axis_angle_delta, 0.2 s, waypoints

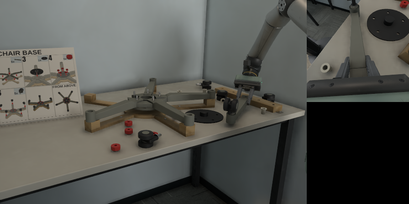R 450 -266 44, -7 69 -72, 100 10 0, 36. Camera 75 974 427, 54 -79 -30, -82 -57 1

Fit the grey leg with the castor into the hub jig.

position: 0.0 0.0 0.4; rotation: 0.99 0.10 0.06 0.7; gripper: 0.0
